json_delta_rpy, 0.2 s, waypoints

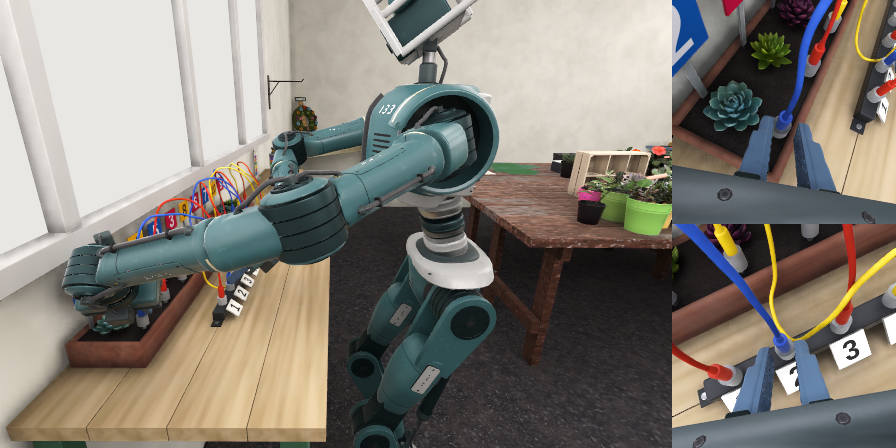R 465 48 63, 68 -18 -71, -26 -97 0, 21. L 589 252 101, 19 -69 -70, -97 -26 -1, 21. Base. Camera 238 824 466, -2 -94 -33, -100 1 1

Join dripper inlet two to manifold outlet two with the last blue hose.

{"right": {"position": {"x": -23.0, "y": 4.3, "z": 16.4}, "rotation": {"roll": 0.5, "pitch": 2.2, "yaw": 0.0}}, "left": {"position": {"x": -16.5, "y": 21.8, "z": 13.6}}}
